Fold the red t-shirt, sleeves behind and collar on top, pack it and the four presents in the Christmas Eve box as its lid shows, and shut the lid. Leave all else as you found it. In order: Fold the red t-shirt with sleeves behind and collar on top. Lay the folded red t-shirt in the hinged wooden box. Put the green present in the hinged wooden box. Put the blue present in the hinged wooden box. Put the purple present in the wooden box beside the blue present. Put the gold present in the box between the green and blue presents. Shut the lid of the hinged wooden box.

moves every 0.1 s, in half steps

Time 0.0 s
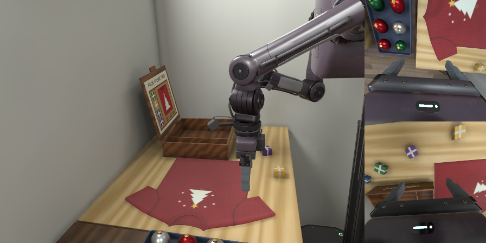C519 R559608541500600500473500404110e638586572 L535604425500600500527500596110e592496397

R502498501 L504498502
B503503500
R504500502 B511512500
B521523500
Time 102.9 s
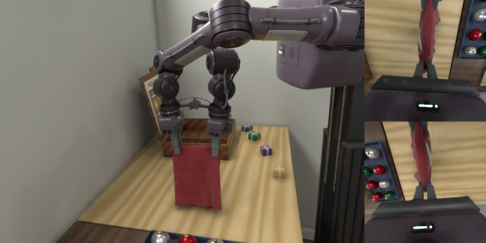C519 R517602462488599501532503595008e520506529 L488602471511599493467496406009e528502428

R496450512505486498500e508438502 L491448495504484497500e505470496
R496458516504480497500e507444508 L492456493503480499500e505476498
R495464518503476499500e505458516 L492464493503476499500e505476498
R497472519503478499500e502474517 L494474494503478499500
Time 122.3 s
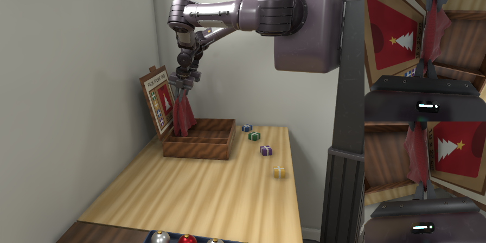C519 R495593623470595500409471528007e585498595 L487593593476595522593529478008e501497509

R506520497 L502520496
R506526497e494538490 L504526497
R512532495 L511532497
R522534494 L517534493
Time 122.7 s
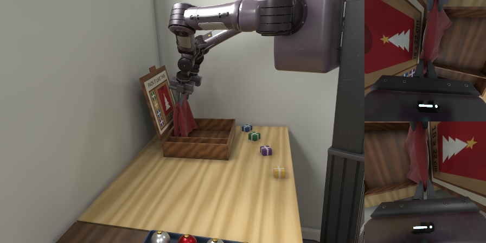C519 R496599622470595500409471528007e585503595 L487599592476595522593529478008e502501509

R532528492500500500500 L528528490
R540520490 L538520489
R542516486 L541518488501500498500
R542518486499500497500 L539522487499500497500
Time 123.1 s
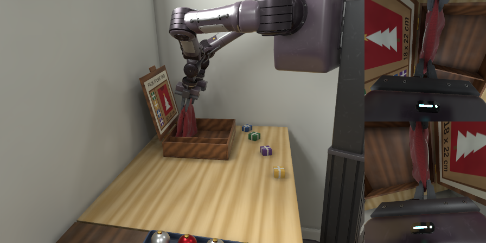C519 R503605620470595500409471529007e590502600 L494605590477595523593528478008e501504509

R538524489 L536524488499500497500
R535528490499500497500 L535526490499500497500
R535528490499500497500 L533528489499500497500e509512512
R533528489499500497500 L533528489e509514509
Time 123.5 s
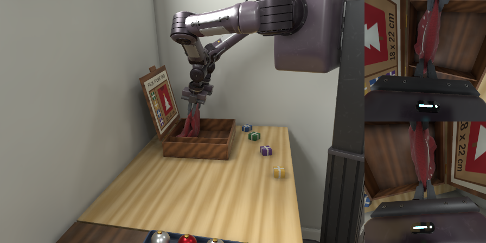C519 R511611618472596499408474529007e594503604 L502611588479595522594526478008e502507510

R533528490499500497500 L533528490499500497500e508520507
R533528489499498497500 L533528490
R533530489499498497500 L531530489499500497500
R533530490499500497500 L531530489499500497500
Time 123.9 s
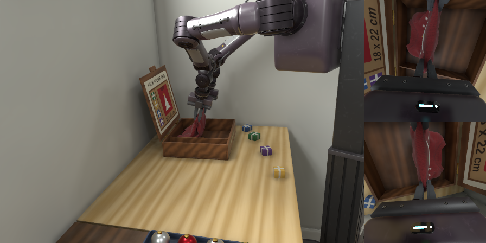C519 R518618616474597498407476528007e596505606 L509618586481596521594524477008e504511511

R533530490499500497500 L531530489499500497500
R533528490499500497500 L531528489499500497500
R532528488499500497500 L531530489499500497500
R532528488499500497500e507526504 L531530489500500496500
